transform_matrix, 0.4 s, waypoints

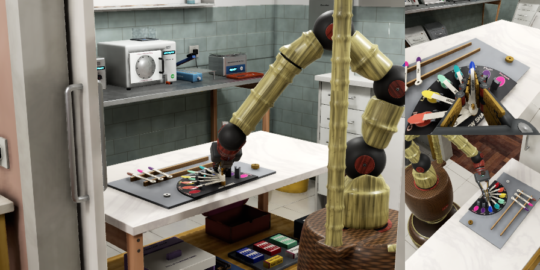R 506 136 58, 71 -42 -57, -51 -86 0, 10. Camera -992 1401 648, 76 -61 -24, -63 -78 -1
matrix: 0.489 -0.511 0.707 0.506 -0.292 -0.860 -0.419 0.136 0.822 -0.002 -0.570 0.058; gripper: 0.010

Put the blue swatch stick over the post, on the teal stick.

matrix: 0.491 -0.511 0.705 0.506 -0.291 -0.860 -0.420 0.136 0.821 0.001 -0.571 0.059; gripper: 0.025
